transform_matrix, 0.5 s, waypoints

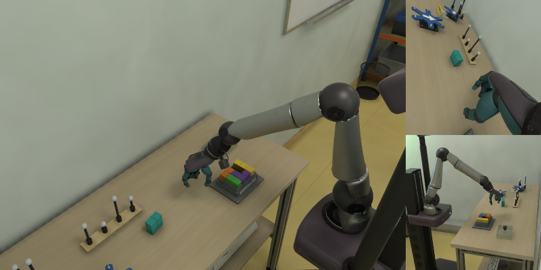R 493 241 104, -2 -1 -100, 70 72 -2, 32, tips 15 14 124, 15 79 125, 6 43 74, -10 40 66, -22 40 59. Base. Camera -112 839 1008, 54 -56 -63, -72 -69 -1
matrix: -0.715 0.698 -0.020 0.493 0.699 0.715 -0.008 0.241 0.009 -0.019 -1.000 0.104; gripper: 0.032; thumb: 0.015 0.014 0.124; index: 0.015 0.079 0.125; middle: 0.006 0.043 0.074; ring: -0.010 0.040 0.066; little: -0.022 0.040 0.059
base: 0.000 0.000 0.000

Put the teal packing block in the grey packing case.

matrix: -0.153 0.988 -0.002 0.524 0.988 0.153 -0.001 0.420 -0.001 -0.003 -1.000 0.092; little: -0.021 0.039 0.060
